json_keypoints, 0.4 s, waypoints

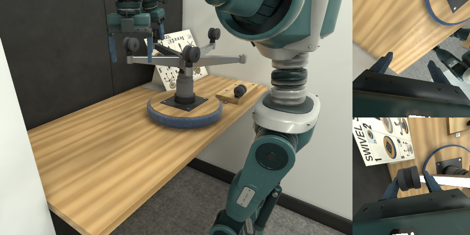R 598 -208 299, -2 -25 -97, -100 9 0, 62. L 391 219 317, 0 0 -100, -87 -50 0, 93. Base. Camera -108 818 507, 45 -77 -45, -86 -50 1
{"right": {"points": [600.4, -177.7, 415.0, 638.7, -211.8, 299.0, 556.8, -204.4, 299.0]}, "left": {"points": [390.8, 219.6, 436.7, 341.7, 191.4, 316.7, 440.1, 247.5, 316.7]}, "base": [0.0, 0.0, 0.000]}

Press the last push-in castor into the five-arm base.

{"right": {"points": [601.1, -174.8, 423.9, 639.3, -209.0, 307.9, 557.4, -201.6, 307.9]}, "base": [0.0, -0.1, 0.000]}
